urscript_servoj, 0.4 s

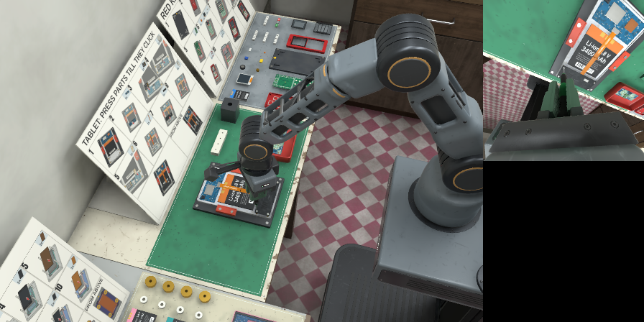R joints -12 29 112 0 39 -28, 473 89 114, 0 0 -100, 64 -77 0, 13. Torso joints 522. Base. Camera 294 742 1121, 19 -57 -80, -96 -30 -1
servoj([-0.2114, 0.5045, 1.9561, 0.0022, 0.6821, -0.4803])
rq_move(220)
set_torso([0.522])
set_base([0.000, 0.000, 0.0000])

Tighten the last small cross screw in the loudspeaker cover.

servoj([-0.2146, 0.5038, 1.9609, -0.0002, 0.6795, -1.4214])
rq_move(236)
